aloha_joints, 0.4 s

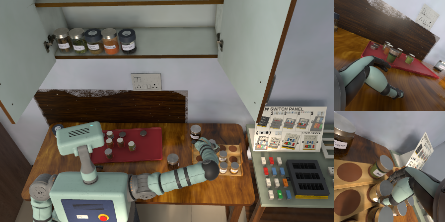R joints 23 107 -39 103 71 -55 104, 449 -592 819, 0 0 -100, 62 -79 0, 42, tips 12 11 105, 18 66 105, 3 66 105. L joints -21 11 -15 128 61 -34 34, 347 83 749, 24 -91 -34, -97 -26 0, 66, tips 13 0 105, 18 -79 106, 3 -78 105. Torso joints 166. Base. Camera -560 -408 2267, 68 5 -73, 4 -100 -4
[-0.360, 0.192, -0.266, 2.237, 1.071, -0.602, 0.600, 0.82, 0.013, 0.000, 0.105, 0.018, -0.079, 0.106, 0.003, -0.078, 0.105, 0.396, 1.874, -0.686, 1.790, 1.245, -0.961, 1.811, 0.53, 0.012, 0.011, 0.105, 0.018, 0.066, 0.105, 0.003, 0.066, 0.105, 0.166, 0.000, 0.000, 0.000]

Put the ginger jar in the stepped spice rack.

[-0.359, 0.191, -0.266, 2.237, 1.071, -0.602, 0.600, 0.82, 0.013, 0.000, 0.105, 0.018, -0.079, 0.106, 0.003, -0.078, 0.105, 0.396, 1.868, -0.686, 1.787, 1.239, -0.961, 1.813, 0.65, 0.012, 0.005, 0.105, 0.018, 0.072, 0.105, 0.003, 0.072, 0.105, 0.166, 0.000, 0.000, 0.000]
